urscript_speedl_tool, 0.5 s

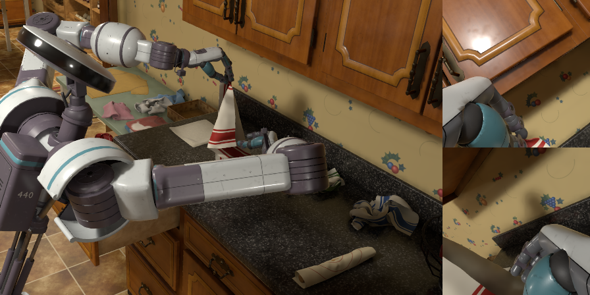R 145 868 1671, -72 34 61, 65 -1 76, 39, tips 22 29 153, 30 88 155, 6 88 154. L 58 651 1729, 58 77 28, -69 64 -33, 0, tips 24 -50 154, 33 -66 155, 7 -59 153. Base. Camera 1957, 3 47 88, 100 -6 0

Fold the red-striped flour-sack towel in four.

speedl(in_tool([0.010, -0.009, 0.088, 0.06, 0.01, -0.02]), a=5) # right
rq_move(174) # right
set_thumb([0.000, 0.004, 0.000]) # right
set_index([0.000, -0.002, -0.002]) # right
set_middle([0.000, 0.000, 0.000]) # right
speedl(in_tool([0.000, 0.000, 0.000, 0.00, 0.00, 0.00]), a=5) # left
rq_move(255) # left
set_thumb([0.000, 0.000, 0.000]) # left
set_index([0.000, 0.000, 0.000]) # left
set_middle([0.000, 0.000, 0.000]) # left
set_base([0.000, 0.000, 0.000])
